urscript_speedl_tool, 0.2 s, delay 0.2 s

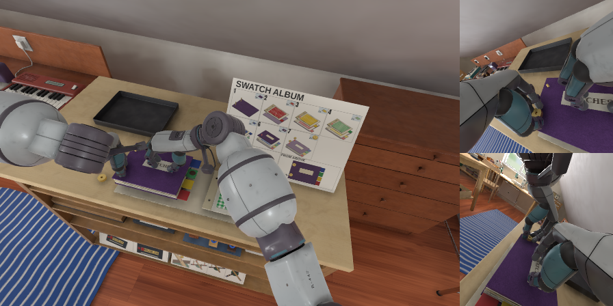R -161 573 415, -28 96 7, -93 -29 22, 26, tips 22 35 153, 30 81 155, 6 82 154. L -287 580 403, 0 100 0, 45 0 -89, 15, tips 21 -41 153, 34 -75 154, 8 -76 154. Base. Camera 672, 6 77 64, 100 -7 0

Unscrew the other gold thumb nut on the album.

speedl(in_tool([0.000, 0.000, 0.000, 0.00, 0.00, 0.00]), a=5) # right
rq_move(190) # right
set_thumb([0.000, 0.000, 0.000]) # right
set_index([0.000, 0.000, 0.000]) # right
set_middle([0.000, 0.000, 0.000]) # right
speedl(in_tool([0.002, -0.002, 0.000, 0.00, 0.00, 0.39]), a=5) # left
rq_move(222) # left
set_thumb([-0.007, 0.037, 0.008]) # left
set_index([0.003, -0.022, 0.007]) # left
set_middle([0.000, -0.016, 0.006]) # left
set_base([0.000, 0.000, 0.00])
